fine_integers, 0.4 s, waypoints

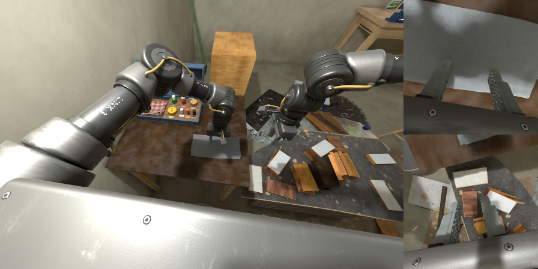R 452 -232 212, 0 0 -100, 100 1 0, 29. L 503 -17 61, 0 1 -100, -1 100 1, 53. Head 8 56. Camera 121 10 677, 55 8 -83, 14 -99 0
45186,-23174,21239,-22126,-22298,28,2932,50300,-1718,6087,-217,31396,109,5275,1410,9785

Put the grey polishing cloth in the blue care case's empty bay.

45188,-23180,21238,-22126,-22298,29,2932,50274,-1735,1241,-354,31397,111,5275,1418,9785
